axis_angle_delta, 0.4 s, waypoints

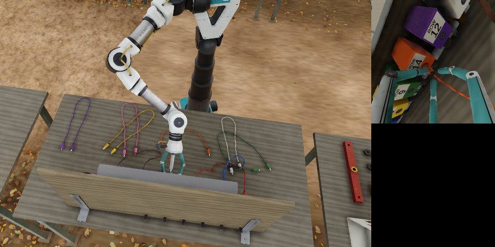R 693 -358 102, 66 -24 -71, -67 24 -70, 25, tips 0 -19 199, 16 11 199, -16 10 199. Base. Camera 1186 -473 1426, -50 16 -85, 23 97 5

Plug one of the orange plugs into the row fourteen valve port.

position: -1.1 0.5 0.8; rotation: -0.85 -0.53 -0.02 0.5; gripper: 2.4; thumb: 0.0 0.1 0.0; index: 0.2 0.0 0.0; middle: 0.0 -0.1 0.0
base: 0.0 0.1 0.0
